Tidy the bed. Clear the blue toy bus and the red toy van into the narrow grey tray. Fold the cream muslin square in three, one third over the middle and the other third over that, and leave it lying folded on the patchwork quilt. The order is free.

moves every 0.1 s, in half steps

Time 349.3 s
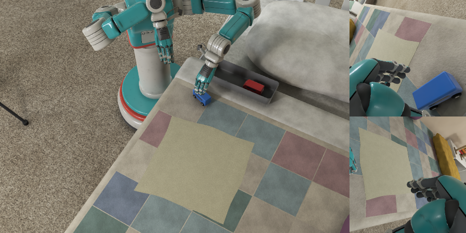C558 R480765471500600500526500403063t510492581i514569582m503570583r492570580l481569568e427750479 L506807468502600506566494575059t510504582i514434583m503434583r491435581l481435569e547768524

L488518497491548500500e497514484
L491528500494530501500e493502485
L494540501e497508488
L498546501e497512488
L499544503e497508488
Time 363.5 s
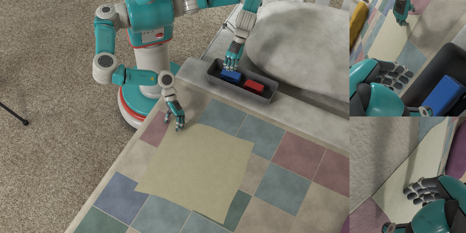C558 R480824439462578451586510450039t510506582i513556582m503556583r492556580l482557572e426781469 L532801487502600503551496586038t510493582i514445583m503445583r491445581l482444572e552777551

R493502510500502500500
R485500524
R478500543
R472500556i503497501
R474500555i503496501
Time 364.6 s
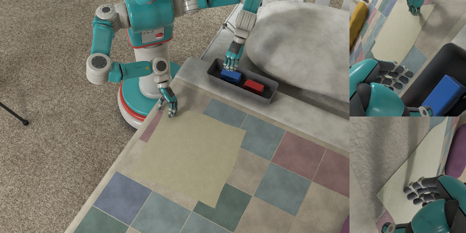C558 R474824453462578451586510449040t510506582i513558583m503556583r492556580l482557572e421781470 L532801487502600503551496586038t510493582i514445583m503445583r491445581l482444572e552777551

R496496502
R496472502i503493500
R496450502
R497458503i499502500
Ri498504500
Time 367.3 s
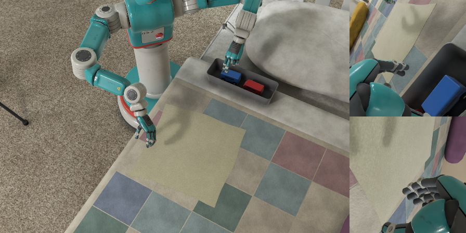C558 R456813415462578451586510449039t510506582i514555583m503556583r492556580l482557572e410776471 L532801487502600503551496586063t510508581i515430582m504430583r493474544l485474539e552777551

R455492415
R464494433
R476496456
hold
R496498500
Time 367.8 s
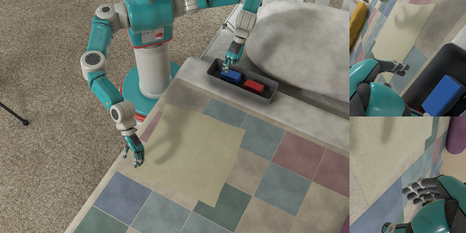C558 R448812400462578451586510449039t510506582i514555583m503556583r492556580l482557572e417778470 L532801487502600503551496586063t510508581i515430582m504430583r493474544l485474539e552777551

hold
hold
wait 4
L499498503
L502500504498498501500
L508500508499496503500
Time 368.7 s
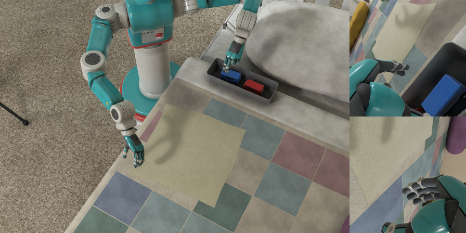C558 R448812400462578451586510449039t510506582i514555583m503556583r492556580l482557572e417778470 L532801487501600503550497587063t510508581i515430582m504430583r493474544l485474539e552777551

L516502511501496506500
L522504514500496509500
L523508516498496514500
L524510520497496519500
L522514521496496521500e493536514
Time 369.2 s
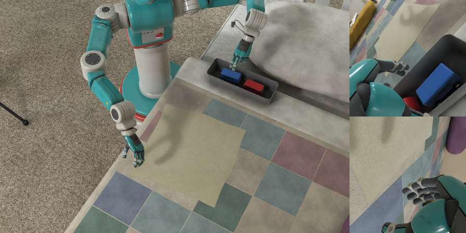C558 R448812400462578451586510449039t510506582i514555583m503556583r492556580l482557572e417778470 L538803491489599502546504589063t510508581i515430582m504430583r493474544l485474539e551782555

L519520518494500525500e493546510
R498498505 L509524511492504530500e493550499
L499530507489510535500e490554493
L484530498484516538500e488558483
L469530485479524540500e486562469
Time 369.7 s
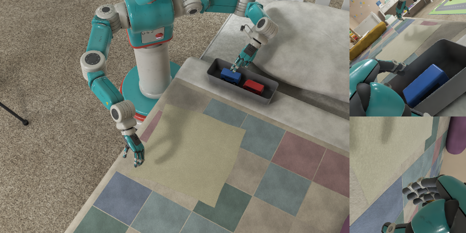C558 R448812400462578451586510449039t510506582i514555583m503556583r492556580l482557572e417778470 L538810491459591494549527583063t510508581i515430582m504430583r493474544l485474539e548797556

L454526475475532542500e483562453
L439518462470538542500e480558436
L426508452468544536500e478550420
L417500443468546527500e474540407
L412494436469546514500t499499500e471524397
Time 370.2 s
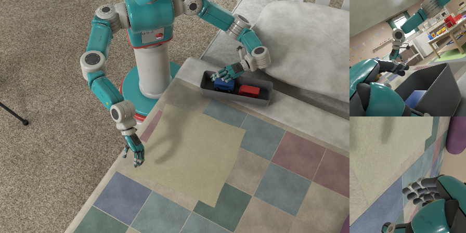C558 R448812400462578451586510449039t510506582i514555583m503556583r492556580l482557572e417778470 L520813479430571495560563550063t511508581i515430582m504430583r493474544l485474539e542811539

L407488434470544502500e467506392
L403480436471544493500e465488393
R498500505 L402472443469546485500e463474394
L404468451471546478500e461460399
L407466463471544474500e459450409
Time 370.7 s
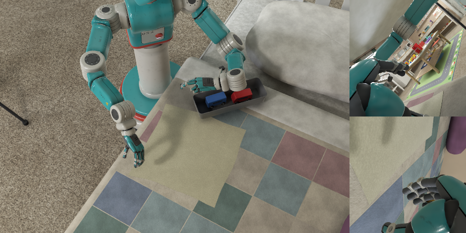C558 R448812400462578451586510449039t510506582i514555583m503556583r492556580l482557572e417778470 L495808464438578504578562503063t510507581i515430582m504430583r493474544l485474539e533808513

L415466472472542471500e458442420
L425470479473538468500e458438431
L435472483474534466500e458436444
L447474489474530466500e460438454
L457478493477526469500e462444464
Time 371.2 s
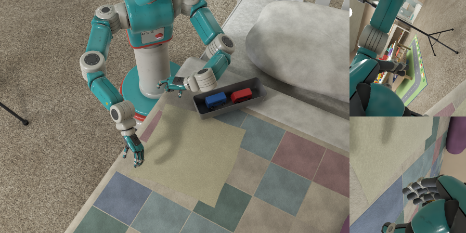C558 R448812400462578451586510449039t510506582i514555583m503556583r492556580l482557572e417778470 L478801459464593499587533464063t510507581i515430582m504430583r493474544l485474539e523792497

L469482494481520471500e466450473
L477484497484516474500e470458481
L484488498487512480500e474466485
L489492500492508486500
L494494501494506492500
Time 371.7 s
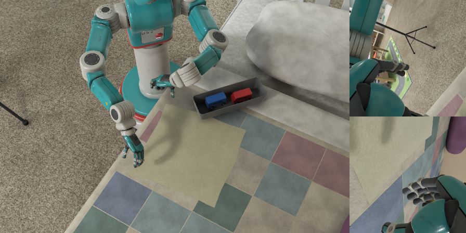C558 R448812400462578451586510449039t510506582i514555583m503556583r492556580l482557572e417778470 L473798457482598491586511450063t510507581i515430582m504430583r493474544l485474539e517782493

hold
hold
hold
L501526506t500487501i500513501m500511500
L501552506i500514501m500512500
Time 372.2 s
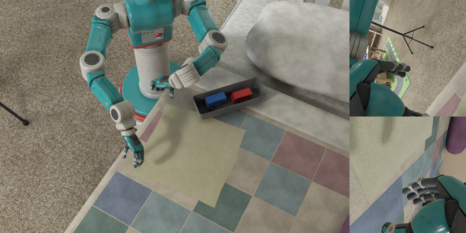C558 R448812400462578451586510449039t510506582i514555583m503556583r492556580l482557572e417778470 L473802457482598490586510450054t510501582i515438583m504436583r493474544l485474539e517782492

L502564505t500494500m500511499
L502560505500498500500t500496500i500503500
L502538505t500493500i500501500m500503500r501499499
Lt501481498i500507499m500507499r501500498l501500499
Lt500494500i500503500m500503500r500500499l501500500
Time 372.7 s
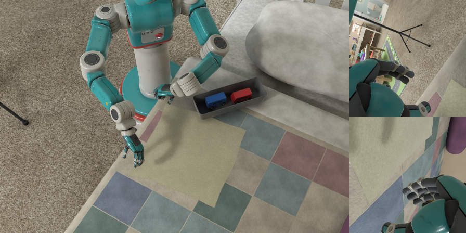C558 R448812400462578451586510449039t510506582i514555583m503556583r492556580l482557572e417778470 L473812457482598490586511450028t510485582i515448583m504447582r494474543l486474539e518790494

L500498504t500505500i500498500m500499500
Lr500500501
hold
hold
R494532496 L499534492
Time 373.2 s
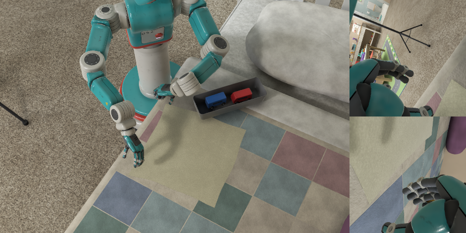C558 R448812399462578451586510449039t510506582i514555583m503556583r492556580l482557572e417778470 L473812457482598490586510450039t510494582i515444583m504445582r494474544l486474539e518790494

R488564488 L496564480
R489564490 L495564485
R493542499 L498542496
R498518505 L501520502
hold
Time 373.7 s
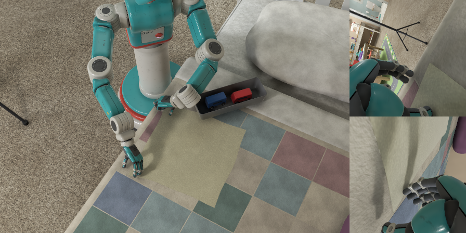C558 R446824397462578451586510449039t510506582i513555582m503556583r492556580l482557572e422785470 L473824454482598490586510450039t509493582i515444583m504445582r494474544l486474539e514794493

hold
Ri501502501
hold
R492502512 L495502509t501501500
R483502525i502503500 L489502520
R473500538 L483500532
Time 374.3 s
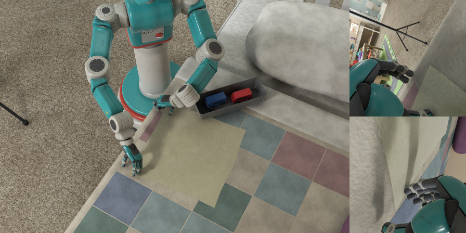C558 R445824398462578450586509449041t510506582i511560583m503556583r492556580l482557572e418785470 L472824455483598490586510450043t507497581i515444583m504445582r494474544l486474539e514795494

R467498550i503497500 L479500542501500502500t504497501
R464498556i503494500 L477500547t505496501
R464500556i504493500 L478500549t506494501
R464500556i504493500 L477500547t507492501
R464500556 L477500547t507491501
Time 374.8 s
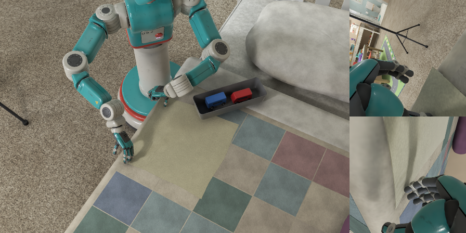C558 R437824411462578450586509449041t510506582i514558582m503556583r492556580l482557572e399783476 L467824466482598490586510450044t507499582i515444583m504445582r494474544l486474539e520799498

R467500550i503494501 L480500544
R472502541i502494501 L483502536t507491500
R482502528 L487502525t507491500
R489502516i501493500
Lt507491500
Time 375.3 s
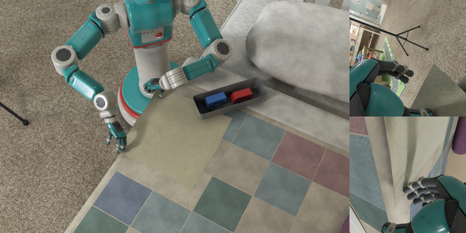C558 R431823419462578451586509449040t510506582i514557583m503556583r492556580l482557572e391783481 L463824473482598490586510450041t509496582i515444583m504445582r494474544l486474539e521801499

L500502504
Ri502493500
hold
R499502503500500500500 L500502504500500500500t507492499
R498504505497500493500i501493500 L498504505497500493500
R498506505492500486500 L497504503493500484500t506492499
R498508505488500477500i501495500 L497504503488500477500
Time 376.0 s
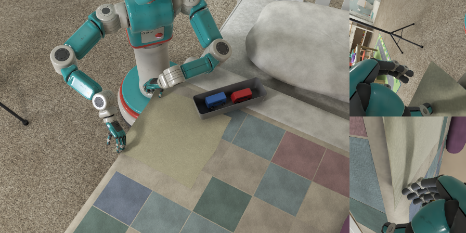C558 R432824419468579447586501449039t510506582i514554583m503556583r492556580l482557572e390784482 L463825473490598486586501450036t512491582i515444583m504445582r494474544l486474539e521800499

R498508505485500472500 L497506503483500472500t505495500
R498508505482500471500i501497500 L496506502482500471500t503497500
R500508504482500471500 L498504501484500468500
R502508504482500471500i501499500 L498504501484500468500t501500500
R502508504482500469500 L501504502482500471500t499501501
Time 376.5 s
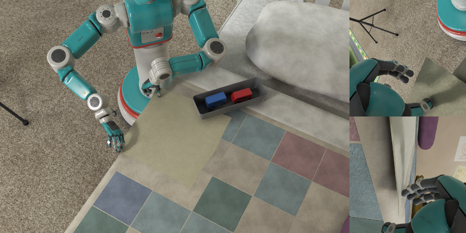C558 R432826419489575435582470452037t510506582i514551583m503556583r492556580l482557572e385790487 L463826472517594470582470452034t515489582i515444583m504445582r494474544l486474539e517795495

R505506502484500468500i501501500 L503504501482500471500t496505501
R509506500484500468500i502503500 L505502498482500469500t496505500
R516502497482498469500i501504500 L511502495482500469500
R517500494482500471500i501504500 L516500493482500471500
R515498495485500476500i500503500 L515498493485500476500t499501500
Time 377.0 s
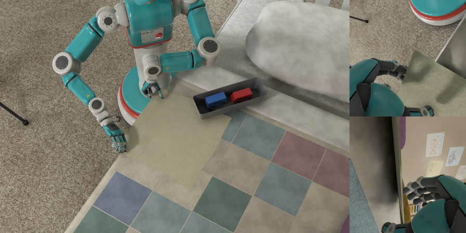C558 R435827417509564424570442459039t510506582i515555583m503556583r492556580l482557572e386803492 L466826470541580456570442459039t511494582i515444583m504445582r494474544l486474539e513790492

R512498497489500481500i499501500 L514498496490500483500
R506498499493500490500 L508500499493500490500
Ri499500500
R501498502
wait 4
R503498501 L503500503
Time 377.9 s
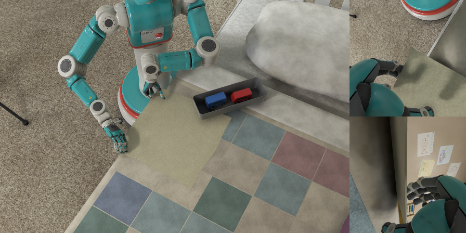C558 R437827417513560421566436461040t510506582i514556583m503556583r492556580l482557572e389809494 L467826469546575453566436462040t510494582i515444583m504445582r494474544l486474539e512789492

hold
L502498504
hold
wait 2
R499496503t500504500i500495500m500495500r500495500l500495500 L499498503t500495500i500504500m500505500
R499492503 L499496503
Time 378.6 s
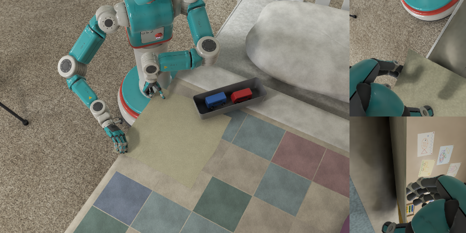C558 R437826416513560421566436461035t510508582i514553583m503553583r492554580l482554572e389809494 L467826470546575453566436462036t510492582i515446583m504447582r494474544l486474539e512789492

R498492505i500495500m500495500r500495500l500495500 L500492504t500495500i500505500m500505500
R498492505t500504500i500495500m500495500r500495500l500496500 L498492505t500496500i500505500m500505500
R497492503t500504500i500495500m500495500r500495500l500495500 L497492503t500496500i500505500
R497492503t500505500i500495500m500495500r500495500l500496500 L497494503t500496500i500505500m500504500
R498492505t500505500i500495500m500495500r500495500l500495500 L497494503t500496500i500506500m500504500
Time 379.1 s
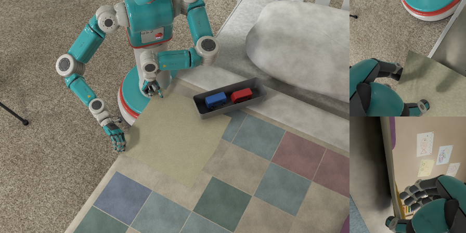C558 R436825417513560421566436461022t510514582i514546583m503546583r492546580l482548572e388808494 L467825470546575453566436462022t510486582i515454583m504454582r494474544l486474539e511788491

R498492505t500505500i500495500m500495500r500495500l500495500 L497492503t500495500i500506500m500504500
R497492503t500506500i500495500m500495500r500495500l500495500 L499492503t500495500i500506500m501504500
R497492503t500506500i500495500m500494500r500495500l500495500 L500494504t500495500i500506500m501504500
R498492505t500506500i500495500m500494500r500494500l500495500 L498494505t500495500i500506500m500504500
R498492505t500506500i500495500m500494500r500494500l500495500 L498492505t500495500i500502499m500505500
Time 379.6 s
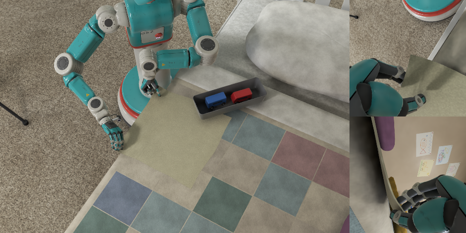C558 R435823417513560421566436461005t510522583i514538583m503537583r492538581l482540572e387806494 L466823471546575453566436462008t510479582i516462583m504460583r494474544l486474539e511788491

R497492503t500506500i500495500m500494500r500494500l500495500 L497492503t500495500m500505500
R497494503t500507500i500494500m500494500r500494500l500494500 L497494503t500495500m500505500
Rt500507499i500494499m500494499r500494500l500494500 L499496503t500494500m500505500
Rt500509499i500493498m500494499r500495499l501495500 Lt500494500m500505500
Rt500515496i499491497m501493497 Lt500493499i500499500m500506499
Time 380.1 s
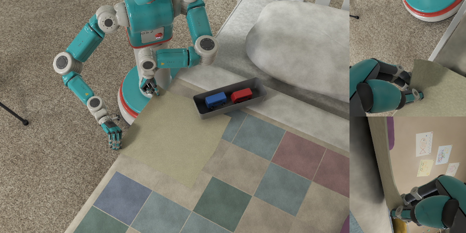C558 R435823418513560421566436461000t510523584i515534583m502532585r491530581l482532573e386805494 L466822471546575453566436462001t510474583i516461582m505466584r494474544l486474539e510787491

Rt503533484i497483491m502489494 Lm500507499
Rt507545467i495476484m503485490 Lt501486496i499503499m499506497
Rt509547460i494473481m503483488l500499500 Lt504469484i498512496m497514491r500500498l500500499
Lt508457467i496519490m495520483l500500498
R499496503 Lt509457461i496520488m496523481
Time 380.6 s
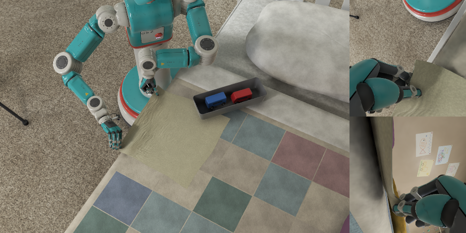C558 R435823418513560421566436461000t512529583i515534583m502531584r492529580l482530573e386805494 L465822471546575453566436462000t511470583i516462582m504467583r494474542l486474538e510787491

Rt507542462m503485490 Lr500500498l500500498
R501498502
Lt509460462m497520483r500500498l500500498
Rm503484489 Lr500500498
hold
Lr500500498l500500498
Lt508460463l500500499
Lt506466474i497516492m498513489r500499500
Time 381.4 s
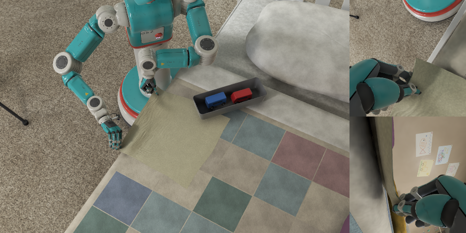C558 R435822418513561421566436461000t512529583i515534583m502531584r492529580l482530572e386805494 L466822471546575453566436462000t511469582i516461583m504469583r494474538l486474534e510787491

Lt502483490i499500499m500495498r500500501l501501501
Lt500506499i500486500m501481500r500500503l500500503
Lt499525500i501484500m501479500l500500503
Lt497534500i500486500m500480499l500500502
Lt498523500i500494500m499489500r500500501l500500501
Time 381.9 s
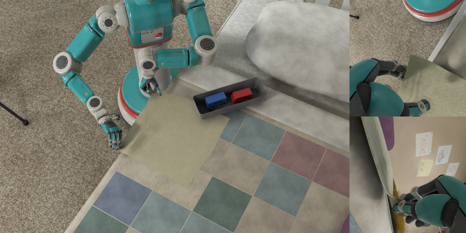C558 R435822418513560421566436461000t512529583i515534583m502531584r492529580l482530572e386805494 L466822471546575453566436462038t510492582i516443583m505444582r494474541l486474537e510787491

Lt499508499i500499500m499497500r500500501l500500501
Lr500500501
Lt500498500i500501500r500500502l500500502
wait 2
L501498502501500502500
L496502506508500512500
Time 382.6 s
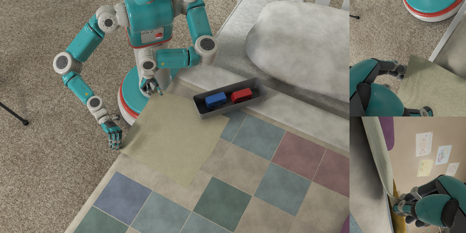C558 R435822418513560421566436461000t512529583i515534583m502531584r492529580l482530572e386805494 L465822471545576453567437461040t509494582i516444583m504444582r494474543l486474540e510787491

L491506509517500528500
L491490509523500542500
L493466510530500552500
L495444509532500558500
L499428507532498558500
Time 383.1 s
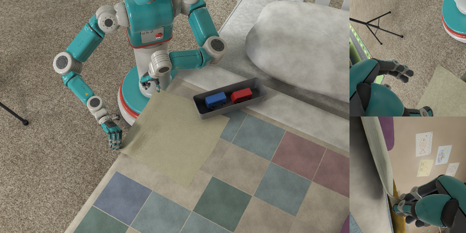C558 R435822418513560421566436461000t512529583i515534583m502531584r492529580l482530572e386805494 L462815473507597476585481451040t509494582i516444583m504444582r494474543l486474540e517792494

L509428505527492551500
L521438502523482542500e533502516
L537454499519464527500
L550468495514446511500
L558478494510436502500
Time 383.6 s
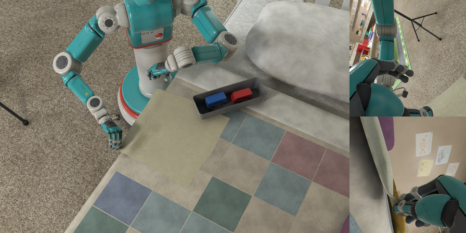C558 R435822418513560421566436461000t512529583i515534583m502531584r492529580l482530572e386805494 L470802473485598490597512479040t509494582i516444583m504444582r494474543l486474540e527792499

L562480492510434498500
L564480491510434498500
L564480491510434498500
L562482492510434498500
L562484492511436500500
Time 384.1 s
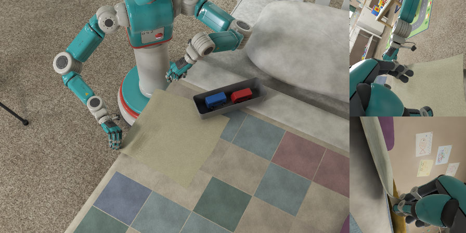C558 R435822418513560421566436461000t512529583i515534583m502531584r492529580l482530572e386805494 L487798470492599493592510539040t509494582i516444583m504444582r494474543l486474540e539788509

L565486493509434500500
L567488492508434499500
L568494491508434499500e523482536
L570498491505434498500
L570502491504434498500
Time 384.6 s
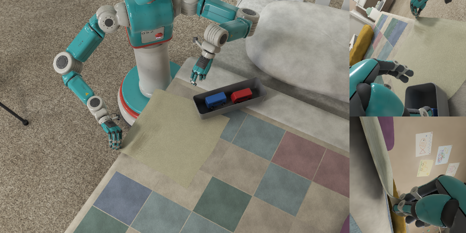C558 R435822418513560421566436461000t512529583i515534583m502531584r492529580l482530572e386805494 L505796467497600496553505585040t509494582i516444583m504444582r494474543l486474540e546784519

L570504491504434498500
L570504491504434498500
L570504491504434498500
L570504491504434498500
L570504491504434498500
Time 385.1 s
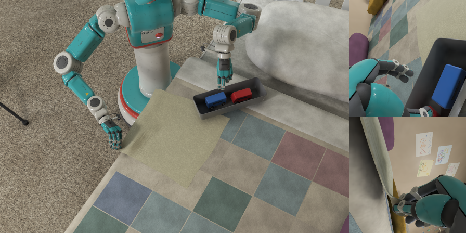C558 R435822418513560421566436461000t512529583i515534583m502531584r492529580l482530572e386805494 L524797463499600499496501600040t509494582i516444583m504444582r494474543l486474540e549783525

L560504493504444498500
L546502495502456499500
L527500497499474498500
L511498500499490498500
hold
